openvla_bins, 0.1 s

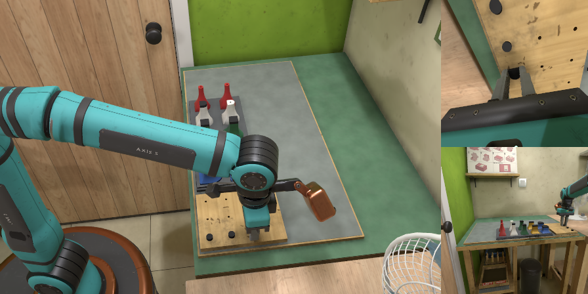R 73 186 916, 4 70 71, -10 -71 70, 20. Base. Camera 823, -4 -70 -71

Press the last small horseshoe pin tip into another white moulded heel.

128 128 128 128 128 128 0 128 128 128
